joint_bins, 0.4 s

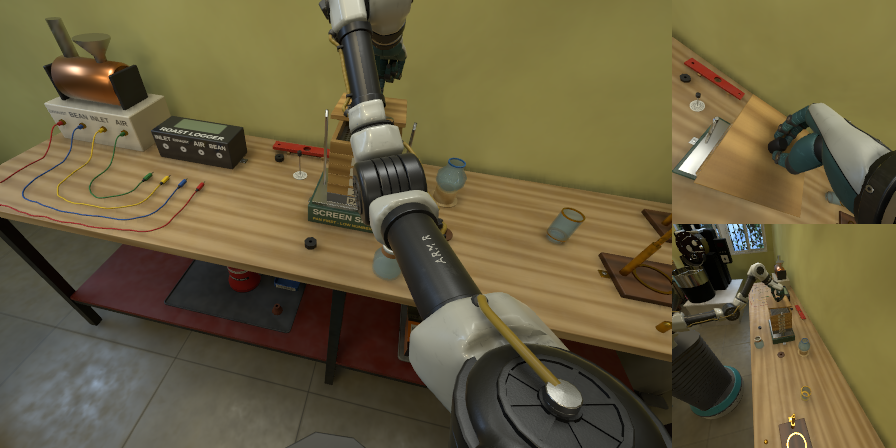R joints 78 34 60 -7 -103 21, 546 -599 340, -4 -1 -100, 56 -83 -2, 15, tips 15 30 125, 25 62 126, 6 59 126, -10 43 56, -22 42 51. Torso joints 279. Base. Head -42 40. Camera 100 -63 601, 51 -51 -69, -67 -74 6

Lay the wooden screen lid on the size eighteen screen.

113 132 139 137 129 134 1 128 128 128 128 128 128 128 128 128 128 128 128 128 128 128 128 128 128 128 128 128
